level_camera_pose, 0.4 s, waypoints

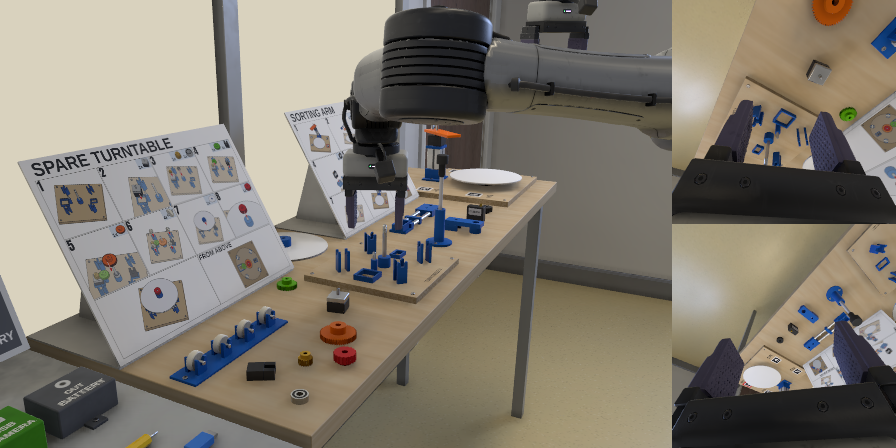R 404 42 1198, 0 100 0, -93 0 -36, 94. L 59 266 918, 1 100 0, -99 1 13, 60. Base. Camera 1217, 0 29 96, 100 1 0
R601511549500600500407500464094 L515567480501600500401501513060 B500500500

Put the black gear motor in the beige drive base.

L502587481500600500405500531060
